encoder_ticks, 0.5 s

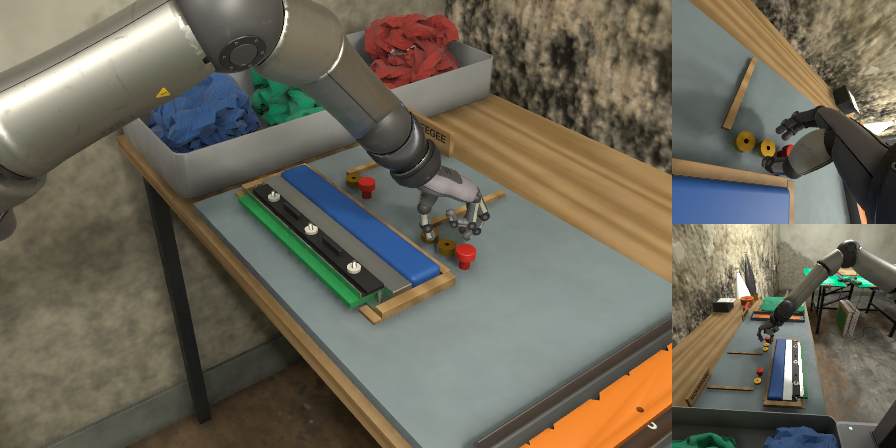R joints 123 23 20 88 -99 -33 95, 610 -213 55, 0 0 -100, 91 -42 0, 35, tips 13 16 104, 20 63 105, 5 64 105, -9 34 56. Torso joints 747. Base. Camera 85 -756 582, 44 69 -57, 83 -55 -3
3446,2312,2279,3046,921,1667,3123,35,13,16,104,20,63,105,5,64,105,-9,34,56,747,0,0,2048

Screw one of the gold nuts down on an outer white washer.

3408,2307,2282,3032,875,1672,3167,25,13,21,104,20,57,105,5,57,105,-9,34,55,747,0,0,2048
